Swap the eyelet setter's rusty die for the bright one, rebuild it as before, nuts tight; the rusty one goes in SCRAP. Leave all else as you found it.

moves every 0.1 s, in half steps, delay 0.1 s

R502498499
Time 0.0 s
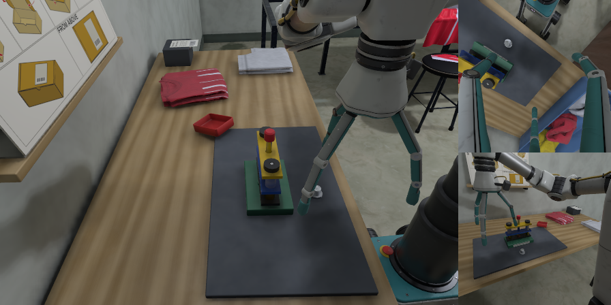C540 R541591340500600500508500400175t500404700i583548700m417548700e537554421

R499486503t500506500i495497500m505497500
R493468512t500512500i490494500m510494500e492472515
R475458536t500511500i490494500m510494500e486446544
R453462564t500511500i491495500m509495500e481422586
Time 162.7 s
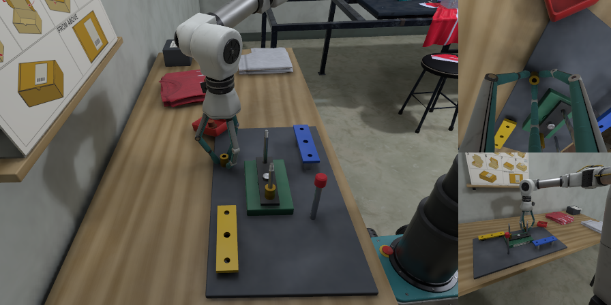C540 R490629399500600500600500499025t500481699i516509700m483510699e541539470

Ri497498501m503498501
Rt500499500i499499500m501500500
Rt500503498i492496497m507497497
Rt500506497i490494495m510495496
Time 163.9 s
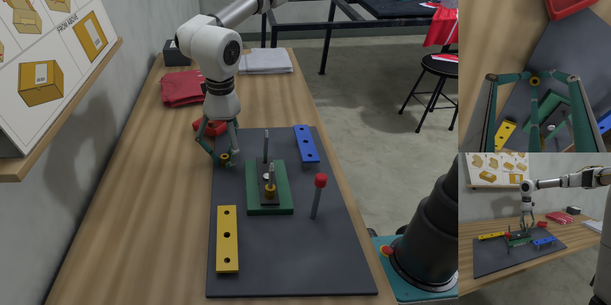C540 R490630399500600500600500498017t500485698i513507699m487507699e541539470

R504448498
R504412498
R507386497
R516368492
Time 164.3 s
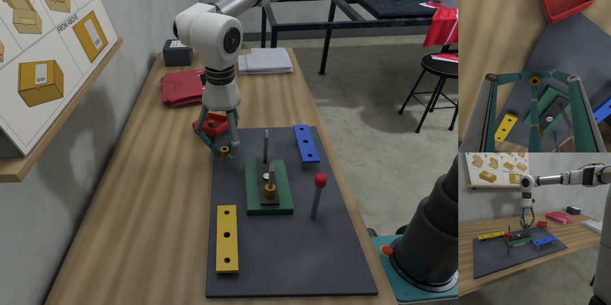C540 R490621398500600500600500498017t500485698i513507699m487507699e541536470

R528364489
R551374482e505440511
R574392474e509446514
R598428465e509462514
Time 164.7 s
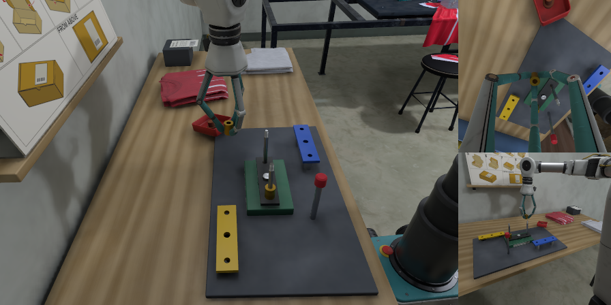C540 R495601397499600499600501498017t500485698i513507699m487507699e542527472

R610458461e507478510
R600484464
R578494472
R547502482
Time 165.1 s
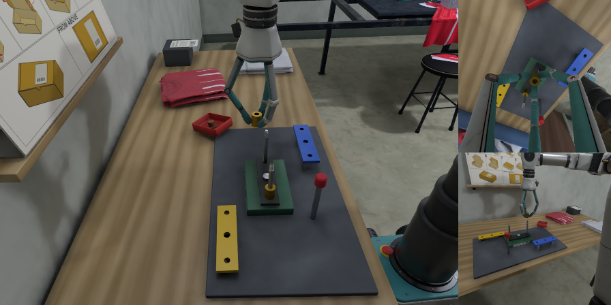C540 R510594391499600500600501499017t500485698i513507699m487507699e543521474

R524504491
Ri491495496m508497497
R504502498
hold
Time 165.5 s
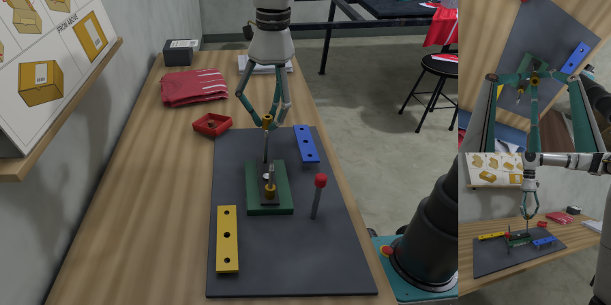C540 R514595390500600500600500498017t500485698i513507699m487507698e543522474

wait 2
R502500499
R502502499
R502508499
R502514499
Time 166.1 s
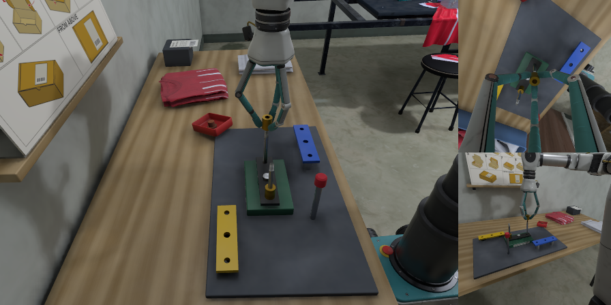C540 R514596390500600500600500498017t500485698i513507699m487507698e543522474

R502530499
R502548499
R502576499
R502598499
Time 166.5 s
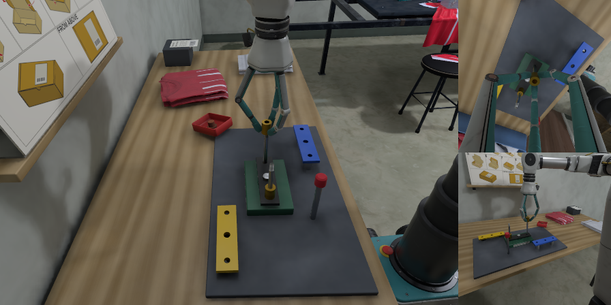C540 R514600390500600500600500499017t500485698i513507699m487507698e543524474

R502602499
R504590498
R504564498
R504540498t500504499m509498497
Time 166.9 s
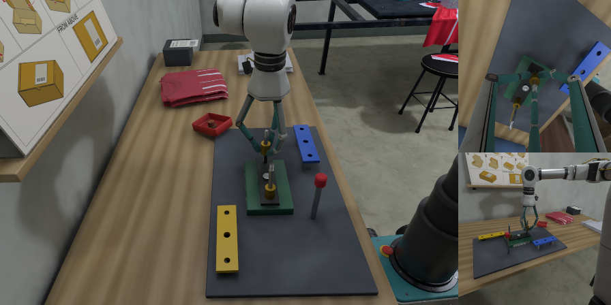C540 R514615390500600500600500499017t500485698i512507699m487507698e543532474

R502520499
hold
hold
hold
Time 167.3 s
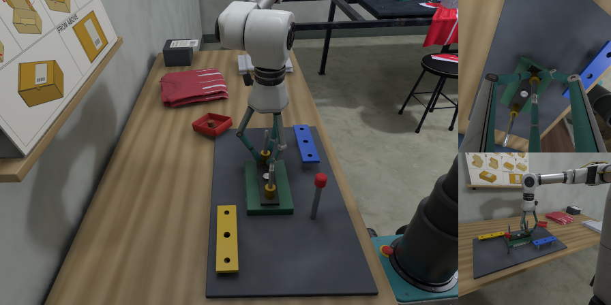C540 R514621390500600500600500499017t500485698i513507699m487508698e542535473

hold
Rt500503499i493497498m506498498
R501498497t500501499i498499499m502499499
Rt500499500i501500500m499500500
R501494497
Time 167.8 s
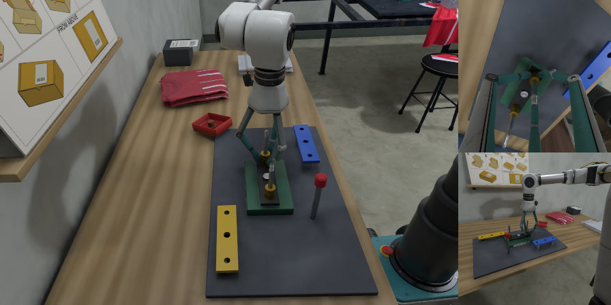C540 R514621390500600500600500498018t500484698i513508699m487508698e542535473

R504476498t500499500i501500500m500501500
R507454501t500498500i501501500m499501500e503474505
R527436511t500495500i504503500m496503500
R552432526t500489500i510506500m490506500
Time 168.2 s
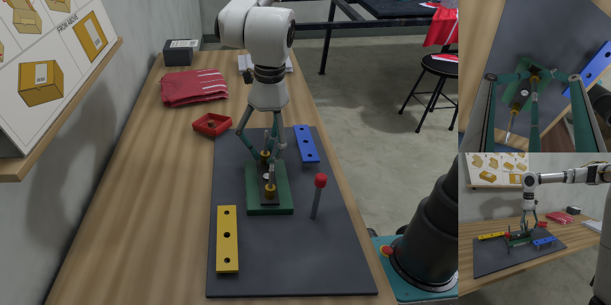C540 R514618390500600500600500499021t500483698i515508699m486509699e543533474

R584448542t500484501i514508501m486508501
R604470552t500482501i516509501m484509501
R617488560i512507500m488506500
R619502561m493503500
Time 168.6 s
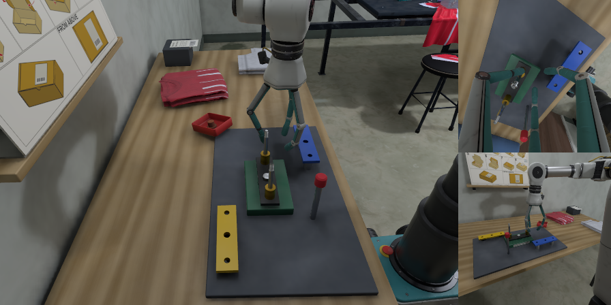C540 R527610397499600499600501498062t500462699i532518700m468519700e549528485

R603520553
R581536539e536514547
R551540523
R525534510
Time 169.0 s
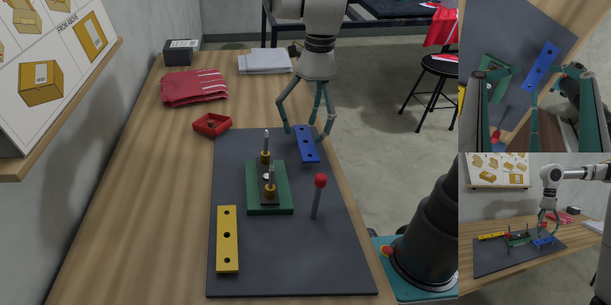C540 R541612405499600499600501498070t500459699i536521699m464520699e554530492

R512520501
hold
hold
R502500499
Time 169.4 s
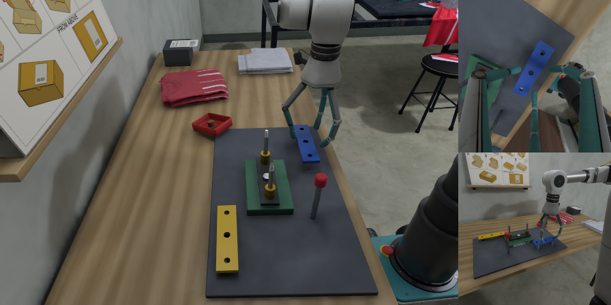C540 R544617406500600500600500498070t500459699i536521699m464520699e555531493

hold
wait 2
R501510497
R501522497
R501530497
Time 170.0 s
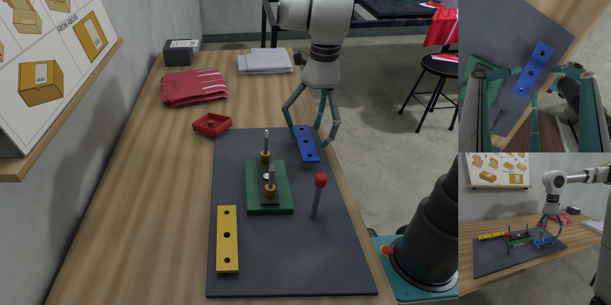C540 R544617406500600500600500498070t500459699i536521699m464520699e555532493

R501528497
R501518497500498500500
hold
hold
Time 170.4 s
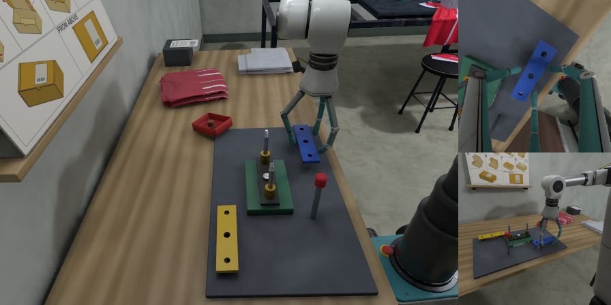C540 R544622406500600500600500499070t500459699i536521699m464520699e555534493

Rt500503500i498499500m503499500
Rt500508500i493496500m507496500
Rt500512500i490494500m510494500
Rt500501500i499499500m501499500
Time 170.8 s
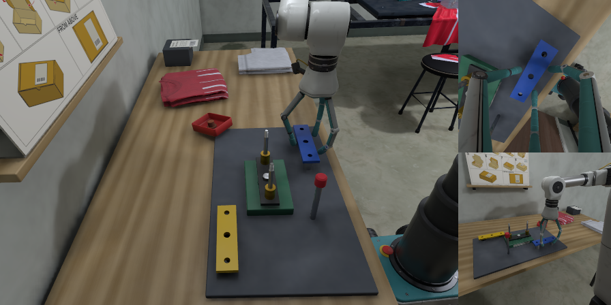C540 R544622406500600500600500499059t500465700i532518699m469518699e555534493

Rt500503499i497498499m504498499
Rt500507498i492495498m509494498
Rt500509498i490494497m511494497
Rt500511498i490493498m510493498
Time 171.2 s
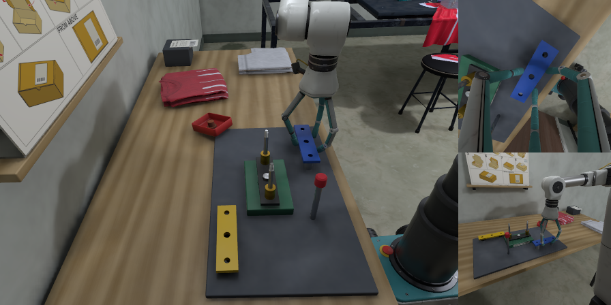C540 R544622406500600500600500499051t500467699i527517699m473516699e555534493

Rt500513498i494493499m506493499
Ri496493499m504492499
Rt500511498i497492499m503491498
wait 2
R501474497i498491499m502490499
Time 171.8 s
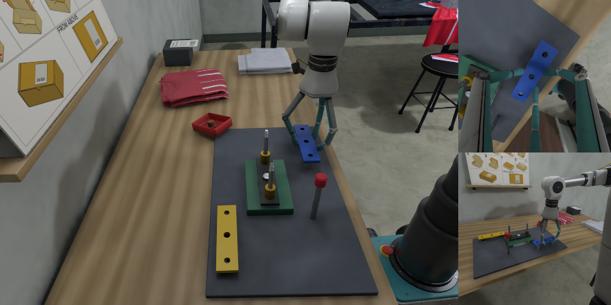C540 R544622406500600500600500499045t500468699i523516698m478516698e555534493

R497446495
R491410486
R482386475e490446489
R463380455i499492499m502491499
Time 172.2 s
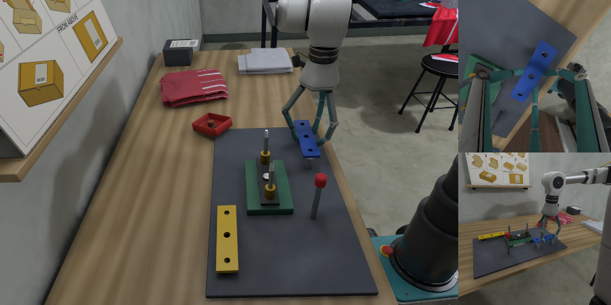C540 R544616406500600500600500499046t500467699i523515698m477515699e555532493

R445390435
R426420413i500491499m501491499
R413450400
R408474393
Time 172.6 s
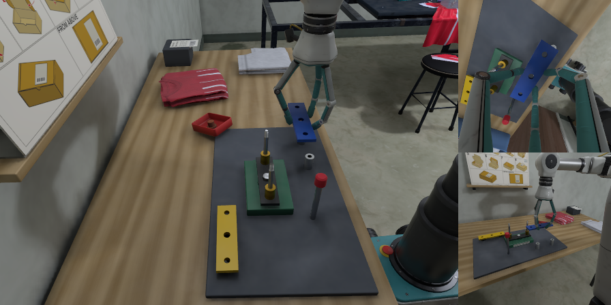C540 R536599397500600500600500499046t500467699i523515699m477515699e549523485

R408488395
R422494411
R441498431
R465500459
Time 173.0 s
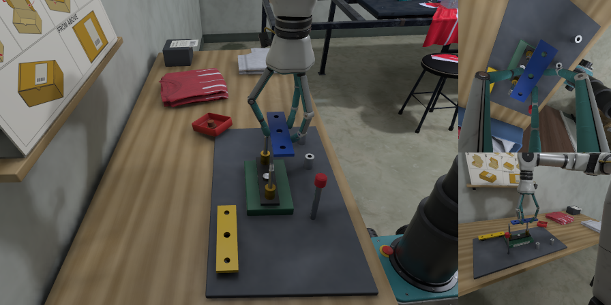C540 R520596380501600500600499499046t500467699i524514699m477515699e539522465

R483504479
R497504493
R501502497
hold
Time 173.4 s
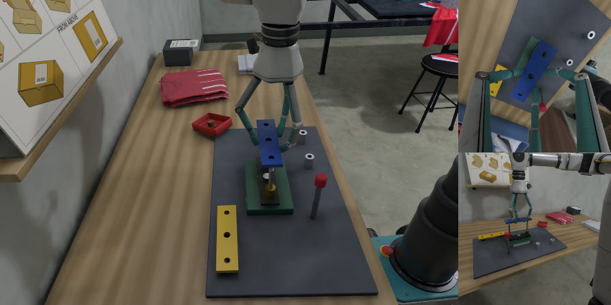C540 R516597376500600500600500499046t500467699i524514699m477515699e538523462

hold
hold
R504498498500502500500
R505500497
R505504497
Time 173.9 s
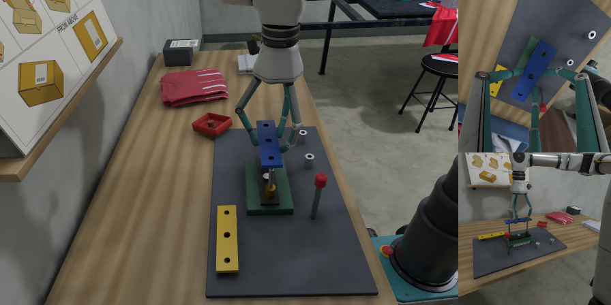C540 R516597376500600500600500499046t500467699i524514699m477515699e538523462

R505508497
R504510498
R504510498
R502510499
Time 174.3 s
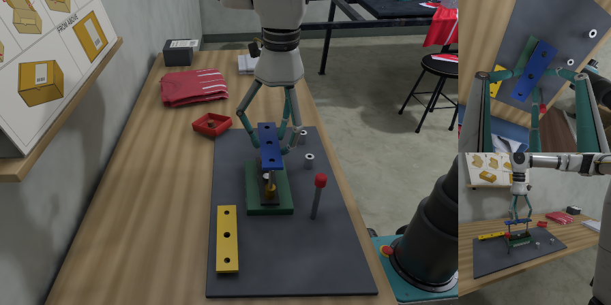C540 R517599376500600500600500498046t500467699i524514699m477515699e538524462

R502512499
R502512499
R502512499
R502510499e502502504
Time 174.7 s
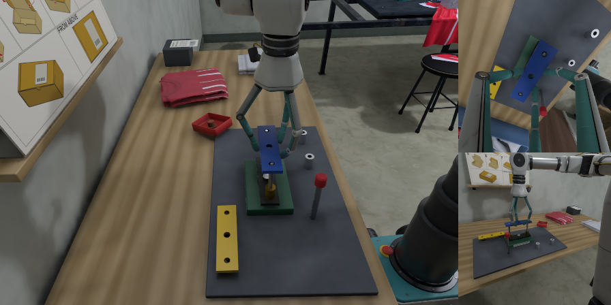C540 R517601376500600500600500499046t500467699i524514699m477515699e538525462

R504510498e502502504
R503510496e501502502
R503512496
hold
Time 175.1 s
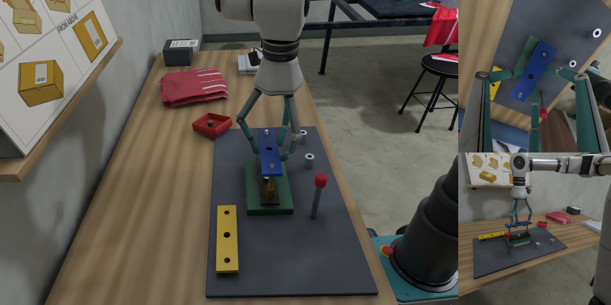C540 R517603376500600500600500499046t500466699i524514699m477515699e538525462

hold
hold
hold
R502516499
R502534499
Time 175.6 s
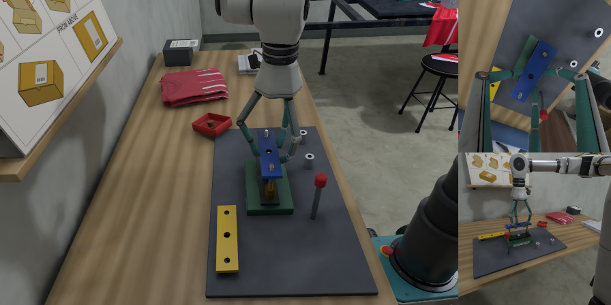C540 R517604376500600500600500499046t500466699i524514699m477515699e538525462

R502552499
R502556499
R504546498
R504532498
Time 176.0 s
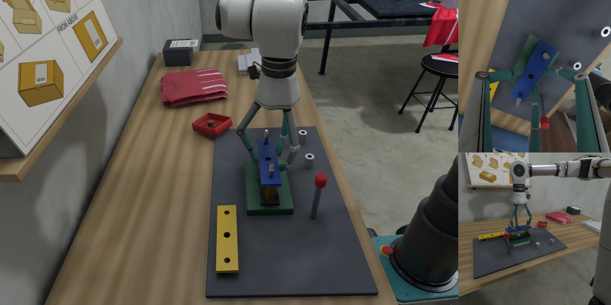C540 R517611376500600500600500499046t500466699i524514699m477515699e538529462

hold
R503506496
hold
hold
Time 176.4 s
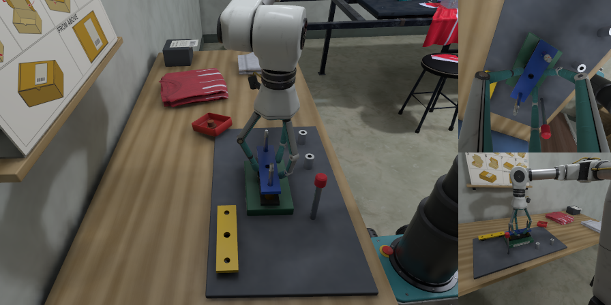C540 R517615376500600500600500499046t500466699i524514699m477515699e538531462

R502498499
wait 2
R502500499t500510498i500494499m501494499
Rt500503500i500498500m500498500
Rt500499500i501500500m499500500
R502496499t500499500i501500500m498500500
R502478499t500498500i502501500m498501500
R507456501t500498500i503501500m497501500
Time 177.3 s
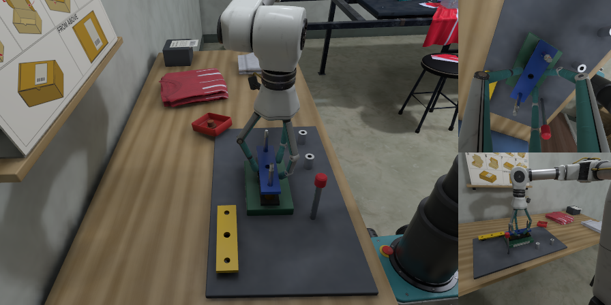C540 R517615376500600500600500499050t500464700i525516699m476516699e538531462

R527440516t500495500i508503500m493503500
R554440534t500503500i499499501m501498501
R581458555t500510500i495497501m503497500
R600480566t500512500i491495501
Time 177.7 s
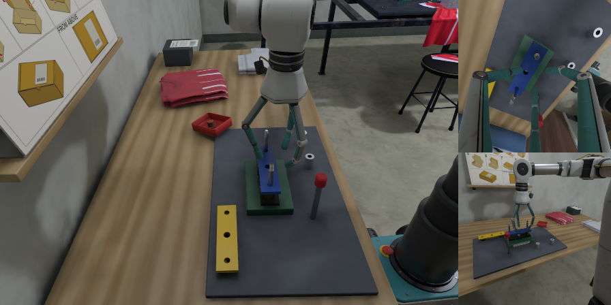C540 R521607379500600499600500498053t500464700i528516699m473516700e539528465

R606508569t500505500i496497500m504497500e538498580
R601532567t500505500i497498500m504498500
R578554554t500502500m501499500
R554566534t500506498i492495498m505497498
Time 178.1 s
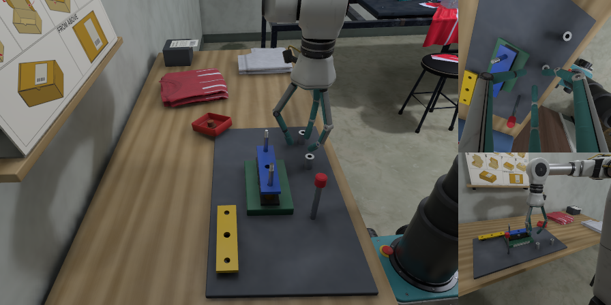C540 R537609390499600499600501499037t500474700i521512700m478513699e544527477

R530560517t500502500i499500500m501499500
R515546504t500504499i496498499m504497499
Rt500499501i504502501m499501501
R504510498m499501501
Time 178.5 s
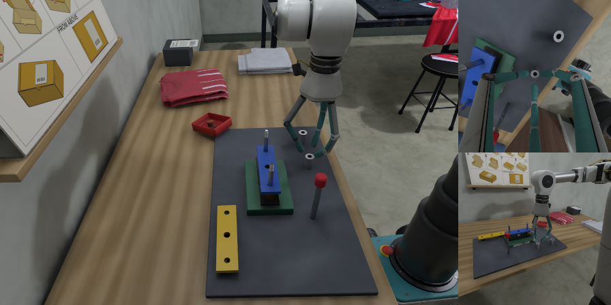C540 R542618394500600500600500498029t500479699i517510699m482510699e546532481

hold
hold
hold
R502520499
R502542499
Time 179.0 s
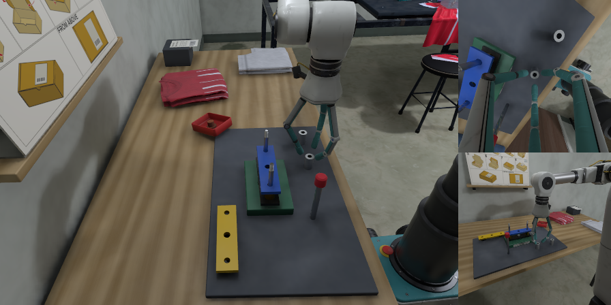C540 R542619394500600500600500499034t500477700i520512700m480512700e546532481

R504556498
R504554498t500503500i497499500m503498500
R501538497t500508500i493496500m507496500
R501522497t500502499i497498499m503498499
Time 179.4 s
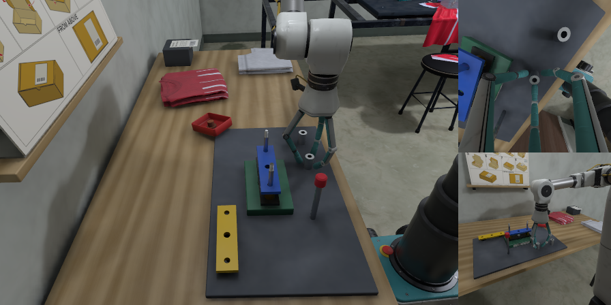C540 R542628394500600500600500498026t500481700i517510700m483510700e546537480

Rt500506498i492495497m508495497
R504504498t500504500i497498500m503498500
Rt500502501
Rt500499500i498499500m502499500
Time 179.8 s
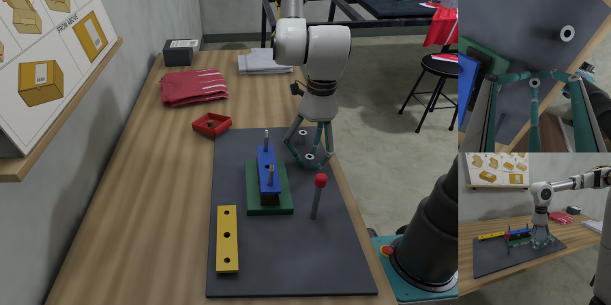C540 R542629394500600500600500498019t500484699i514508699m486508699e546538480

Rt500504497i492495496m508496496
R502498499i491495496m509495496
Rt500505498i492496497m508497497
Ri492497497
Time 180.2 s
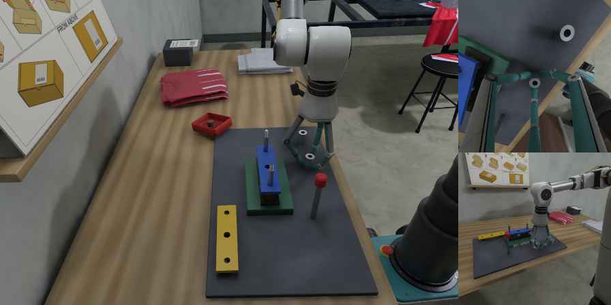C540 R542630394500600500600500499017t500484698i513507698m488506698e546538480

R501484497
R501462497t500504499
R500430496e502458508
R497400495e502446504
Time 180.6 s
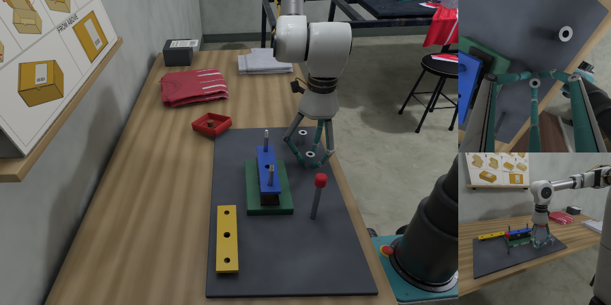C540 R542625394500600500600500499017t500484698i513507698m488507698e546536481

R490378485e498436496
R481366474
R466372456
R450388437
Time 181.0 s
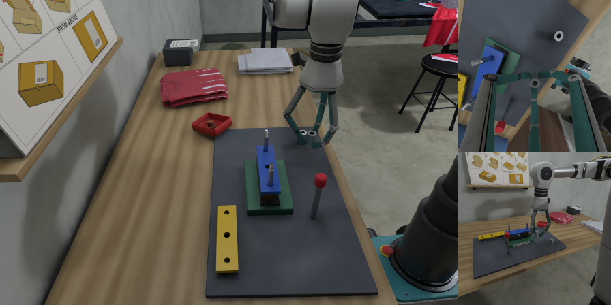C540 R540608391500600499600500499017t500484698i513507698m488507698e546528480

R435414418
R421446403
R413470395
R412488393
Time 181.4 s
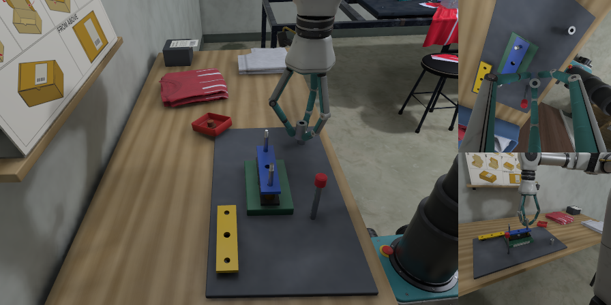C540 R529595379501600500600499499017t500484698i513507698m488507698e541521469

R421494403
R437498423
R457500447
R478504473
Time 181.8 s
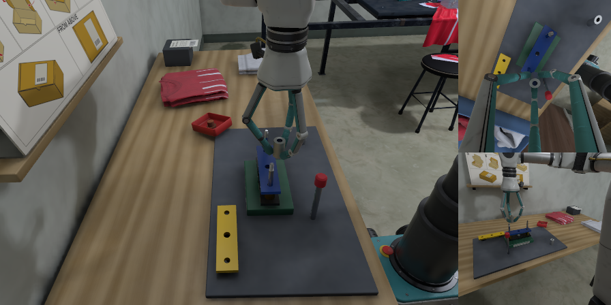C540 R517595364501600500600499499017t500484698i513507698m488507698e536521452

R492504488
R500504496
hold
Ri491496497m509498497
